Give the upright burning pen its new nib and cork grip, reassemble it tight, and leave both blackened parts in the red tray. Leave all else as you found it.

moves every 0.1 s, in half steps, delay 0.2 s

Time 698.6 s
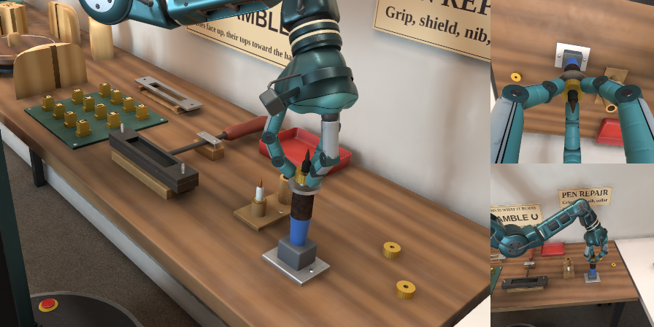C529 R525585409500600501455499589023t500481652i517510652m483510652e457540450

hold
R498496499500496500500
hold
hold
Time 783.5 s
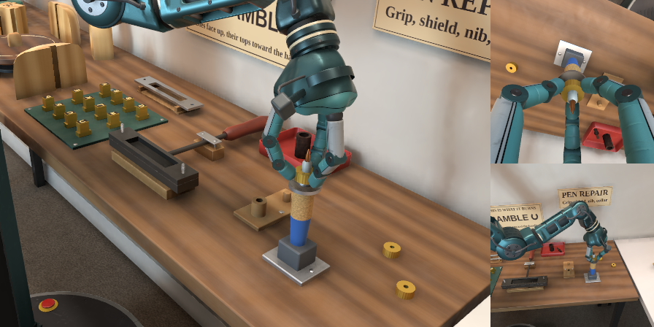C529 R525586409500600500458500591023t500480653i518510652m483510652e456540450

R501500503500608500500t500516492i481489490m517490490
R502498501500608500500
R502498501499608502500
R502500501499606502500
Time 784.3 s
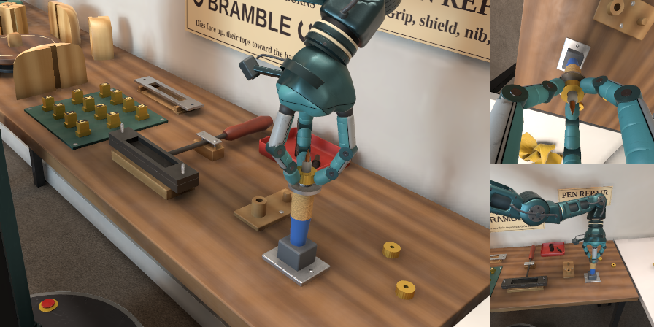C529 R525586409500600499588500547023t500481652i517510652m483510652e480517443

Rt500511495i487492493
Ri487491493
Rt500509496i490493495m509494495
Rt500504498i496497498m504498498
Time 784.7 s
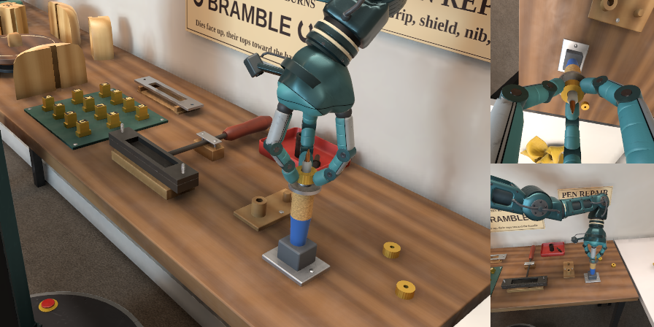C529 R525586409500600500591500543023t500480652i517510652m483510652e482513441

R501498503500496500500t500499500i501500500m499500500
R499498502500486500500t500499500
R500498500500472500500t500499500i501501500m499501500
R500500500500444500500t500499500i502501500m498501500
R500500500501414498500t500497500i503502500m497502500
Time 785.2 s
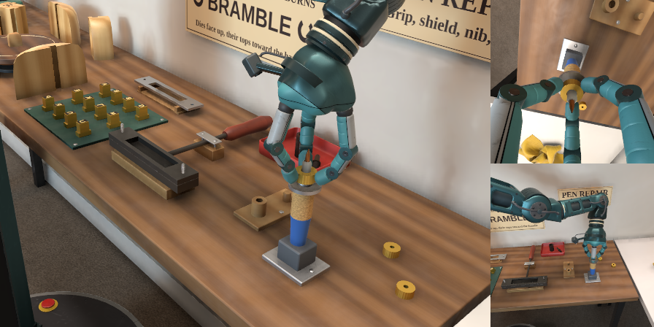C529 R525585410500600500587500549027t500478653i519511653m481511652e481514442

R499502502501396498500t500497499m498501500
R497500501500392500500
R497500501498394499500m499500500
R498500499498394499500
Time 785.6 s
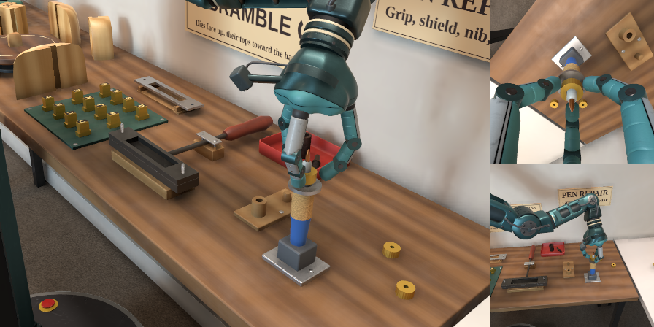C529 R525585410500600501542499591033t500475652i521512653m479512652e472527447

R498500499500394500500
R500500500500392500500
R500500500500392500500
R498500499500398500500
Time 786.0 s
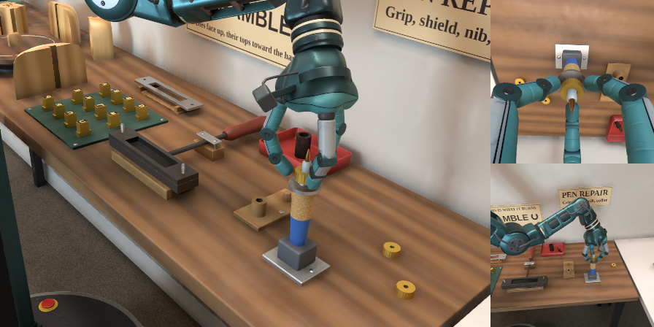C529 R525585410500600501466499594034t500474652i522513653m479512652e460538450

R499500497499432497500
hold
R500500500500496500500
hold
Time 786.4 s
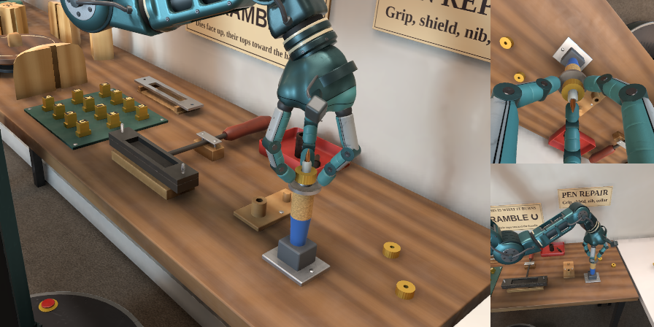C529 R525585409501600500419501559034t500474652i522513653m479512652e453542449

Rt500501500i497499499m501499500
R498502499t500504500i495497499m504498500
R498502499i495497500
Rt500504500m504498500
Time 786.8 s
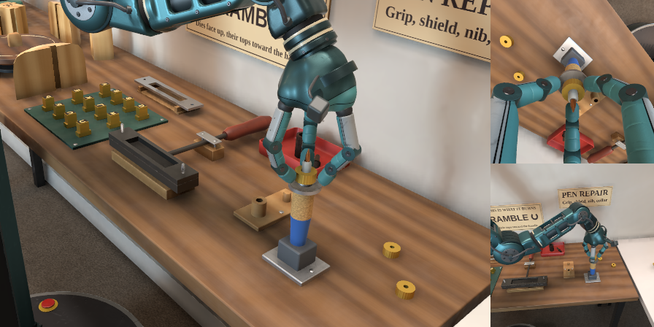C529 R525585410500600500419500559033t500475652i521512652m479512652e453542449

R499502502502504501500t500504500i501501500m501499500
R500502500500512500500t500504501m499500500
R502500501500524500500t500504498i493496497m506496497
R499500502499554502500t500508496i486492494m513493494
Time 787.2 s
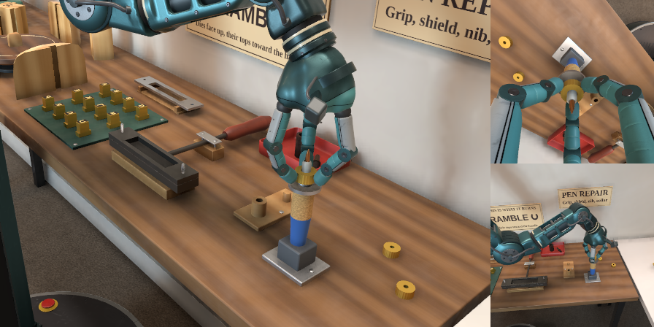C529 R525585409500600500420500560027t500479652i519511653m481511653e453542449

R499502502501586503500t500505497i489494496m510494496
R499500502500604500500t500507496i489494495m511494495
R500500500498608499500t500509496i488493494m512493494
R502500501497610501500t500511495i486492493m514492493
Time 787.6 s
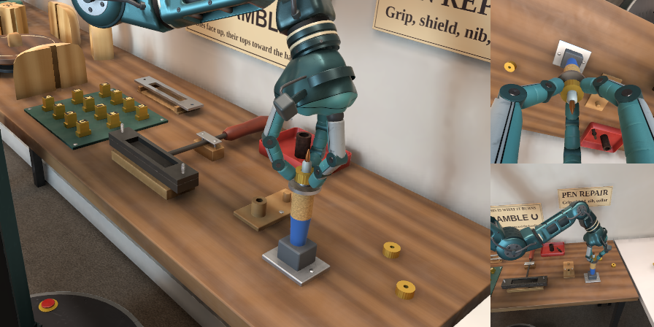C529 R525586410499600501456499590024t500479652i517510652m483510652e456540450

R502500501499608502500t500512495i484491492m516491492
R502500501500608500500t500514494i483490491m517490491
R500500500500608500500i482489490m518489490
R500500500500604500500t500514493m517489490
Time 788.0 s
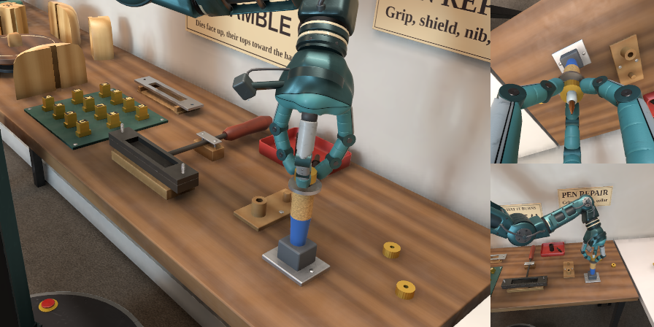C529 R525586410500600500533500595023t500480652i517510652m483510652e467532449

R502500501500598500500m517489490
R500498500499570502500t500513494i483490491m516489491
R500498500500532500500t500510496i487492494m512492494
Ri488493494m512492494
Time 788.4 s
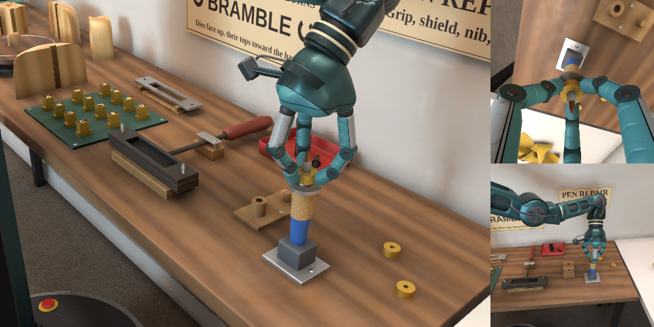C529 R525586410500600500587500549023t500480652i517510652m483510652e479518443

R500498500500500500500i487492494m511492494
Rm511492494
R500500500m512492494
Rt500509496i488493494m511492494
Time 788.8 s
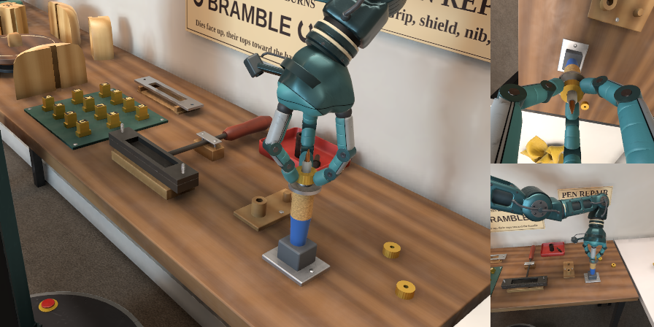C529 R525586410500600500591500542023t500480652i517510652m483510652e481513441

Rt500504499i495497498m505496498
R500498500500498500500t500499500i501500500m499500500
R500498500500490500500
R499500502500476500500t500498500i501501500m498501500
R500500500500448500500t500498500i501501500m498501500
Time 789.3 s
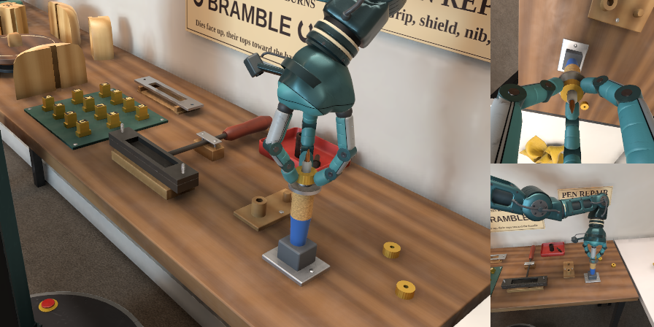C529 R525585409500600500590500544026t500478652i518511653m482510652e482513441

R500500500500418500500t500498500i502501500m498501500
R499500502500400500500
R497500501500394500500
R497500501500392500500i502501500m499501500
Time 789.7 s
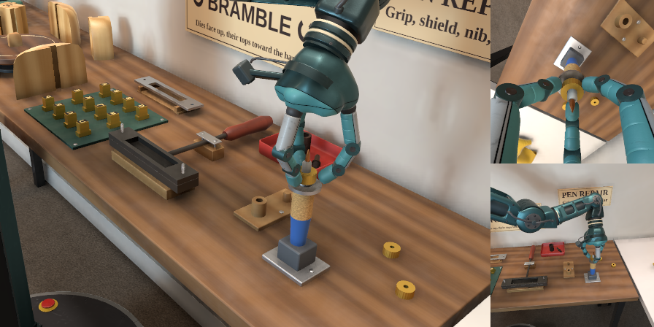C529 R525585410500600500562500578030t500476652i520512653m480511652e476522445

R498500499500392500500
R498500499501394498500t500499500m499501500
R498500499501394498500
R500500500500394500500
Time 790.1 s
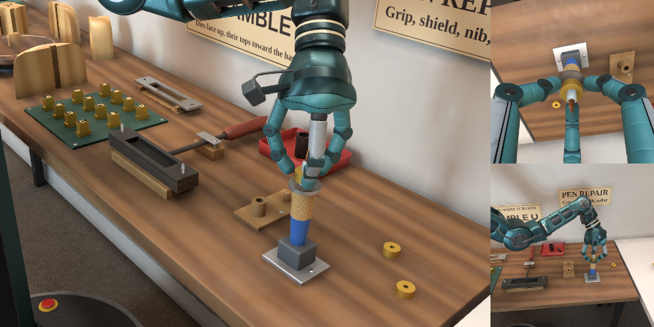C529 R525585410499600500488500599033t500476652i522512653m479512652e464536450

R500500500500394500500
R501500498500424500500
R499500497499466497500
hold
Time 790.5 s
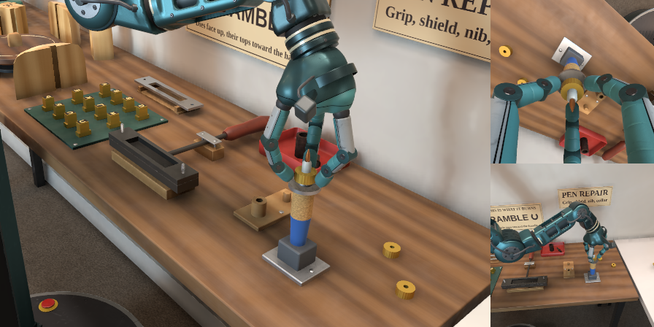C529 R525585410499600500423499564034t500475652i522513653m479512652e454541449

R499502502500500500500
R500500500
R500500500t500501500i498499500m501499500
Rt500505500i495497500m504497500
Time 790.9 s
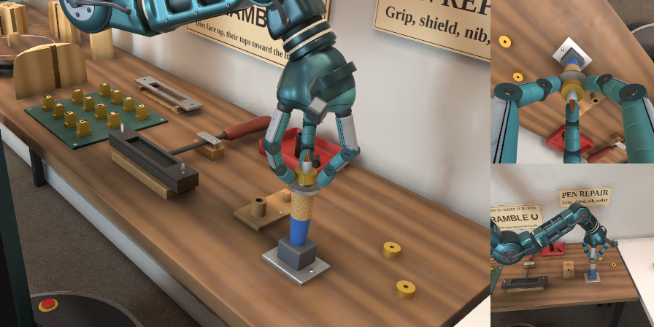C529 R525585410500600500419500558034t500475652i522513653m479512652e453542449

hold
Rt500505500i495497499m504497500
R500500500500502500500t500505500i499499499m502499500
R500500500500510500500t500504498i493496497m506497497
R500500500500520500500t500509495i486492493m513492493
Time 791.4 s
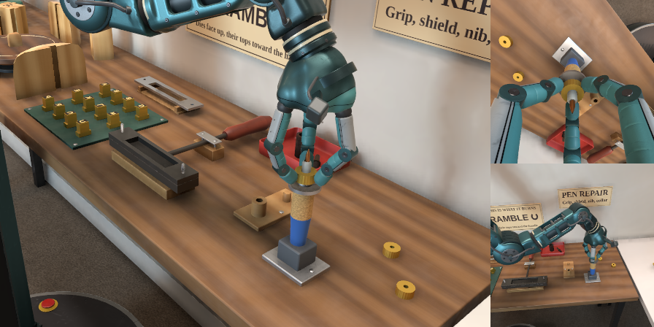C529 R525585410500600500419500559026t500479653i519511653m481511653e453542449

R499500502502548501500t500512494i482490491m517490491
R499500502502582501500t500510496i486492493m513492493
R500500500499602502500
R502500501497608501500t500512495i484491492m515491492
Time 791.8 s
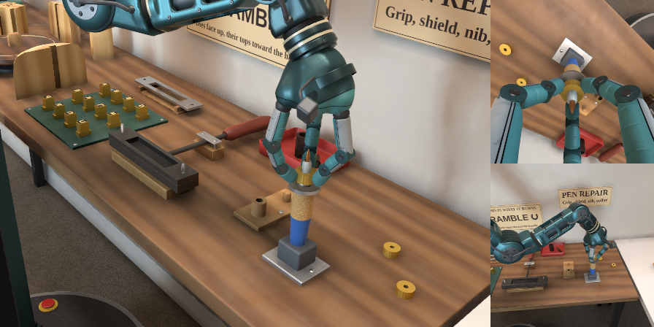C529 R525585410500600500431500572023t500480652i517510652m483510652e454541449

R502500501497608501500t500513493i482490490m517490490
R502498501500608500500t500514493i481489489m518490490
R502498501500608500500
R502500501500608500500
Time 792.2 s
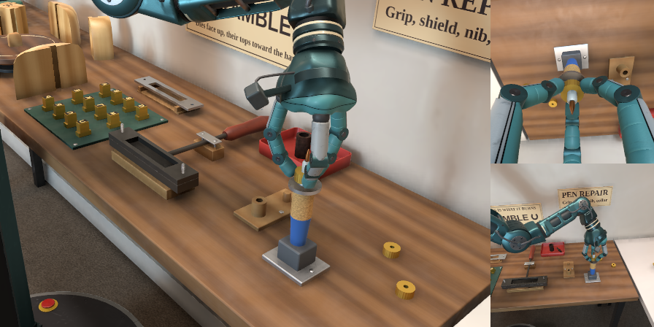C529 R525586410500600500500500600023t500480652i517510652m483510652e464536450

R500498500499606502500
R502498501500600500500
R500498500500576500500
R500498500500538500500t500513494i484490491m516491491
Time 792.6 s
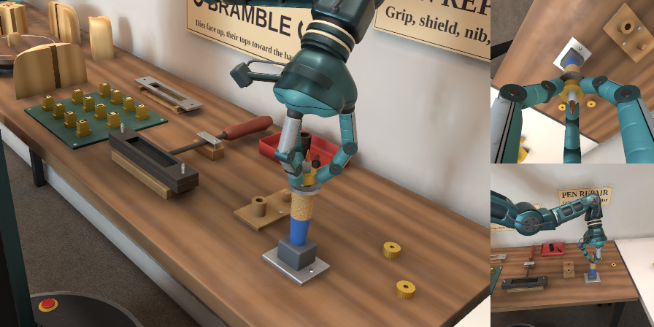C529 R525586410500600500570500571023t500480652i517510652m483510652e476522445

Rt500511495i485491492m514492492
Rt500510496i487492494m512493494
R500498500500500500500
Rm512492494
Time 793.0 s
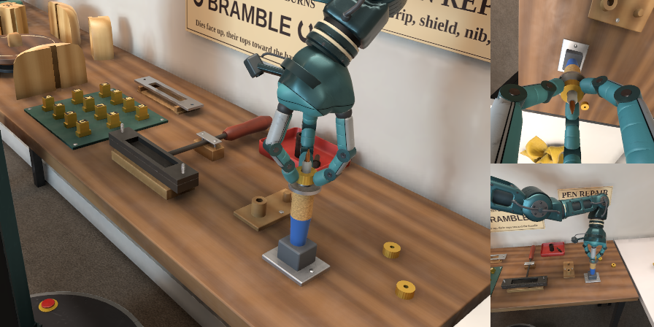C529 R525586410500600500590500543023t500480652i517510652m483510652e481513441

Ri487492493
Rt500505498i493496497m506496497
R499500502500498500500t500500499i499500500m500500501
R499500502500492500500t500499500i501500500m499500500
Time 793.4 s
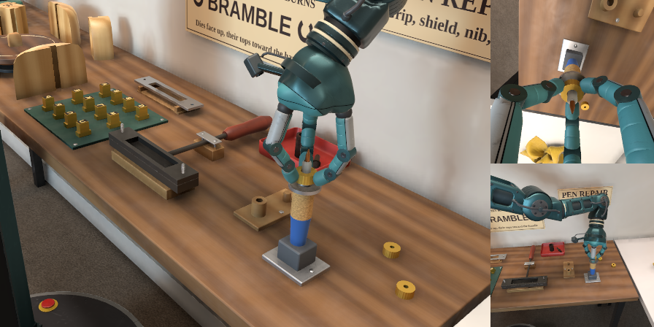C529 R525586409500600500590500543023t500480652i517510653m483510652e482513441

R500500500500480500500t500498500i501501500m499501500
R500500500500456500500t500498500i502501500m499501499
R502500501501424498500t500497500i502501500m498501500
R499502502500402500500i502501500m498501500
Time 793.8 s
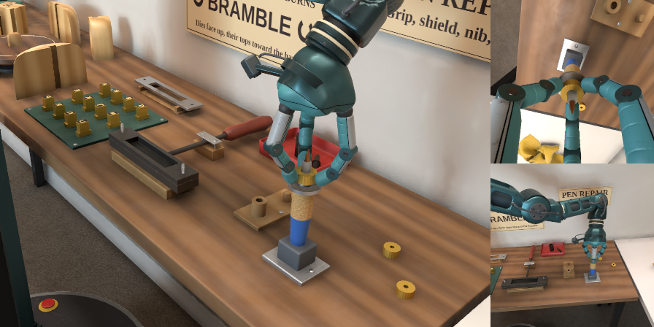C529 R525585409500600500585500552027t500478652i519511653m481511653e480515442

R497500501500392500500t500499500
R497500501500392500500i502501500m499501500
R498500499500394500500m499501500
R498500499500394500500i501501499
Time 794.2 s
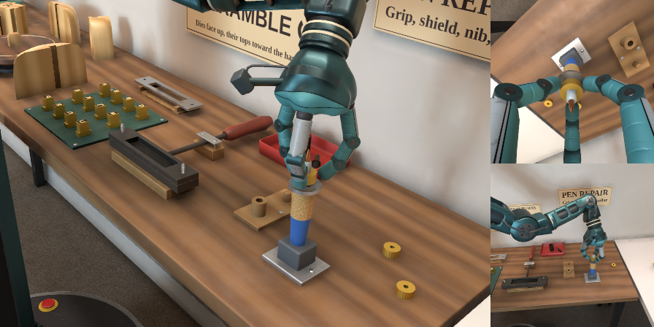C529 R525585410500600501531499595032t500475652i521512653m480512652e470529448

R498500499500394500500
R500500500501394498500
R498500499501392498500
R499500497501416498500
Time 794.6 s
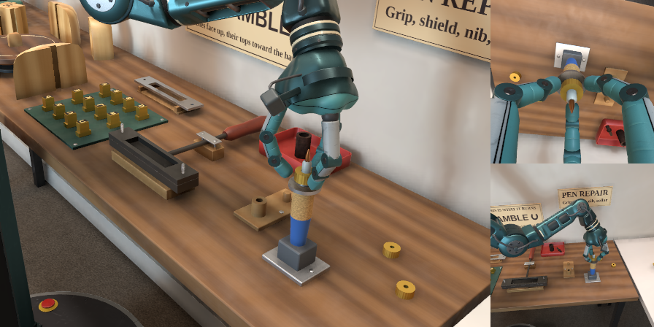C529 R525586410499600500455499589033t500475652i522513652m479512652e459539450

R501500498498458499500t500499500
hold
hold
hold
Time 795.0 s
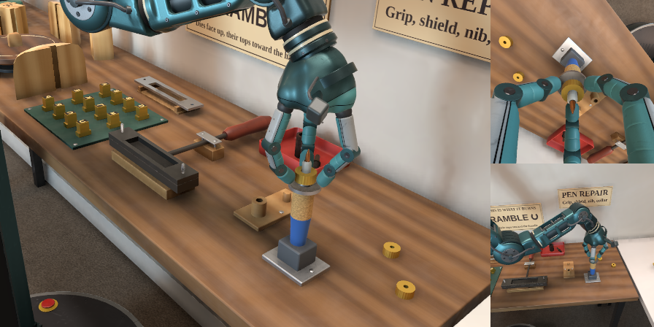C529 R525585409500600500419500558034t500475652i522513652m479512652e453542449

hold
R498500499
R498500499
hold
hold
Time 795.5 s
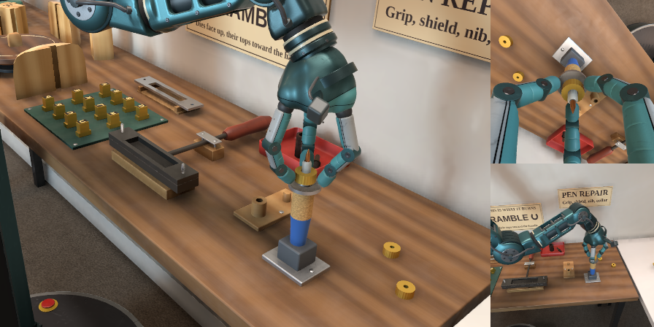C529 R525586410500600500419500558034t500474652i522513652m479512652e453542449

R499500502t500502500i498499500m502499500
Rt500504500i496498500m504498500
R500500500502502501500t500504500
R500500500502504501500t500504500i496498500m504497500
R500500500500512500500t500505500i496498500m504497500
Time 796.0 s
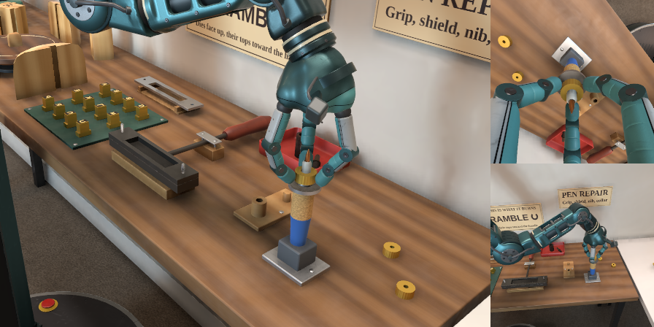C529 R525586410500600500419500559029t500477652i520512652m481511652e453542449

R500500500500526500500t500501500i499499500m502499500
R500500500500558500500t500506497i492495496m508495495
R497502501500590500500t500511494i485491492m515491491
R500502500499606502500t500516492i481489489m519489488
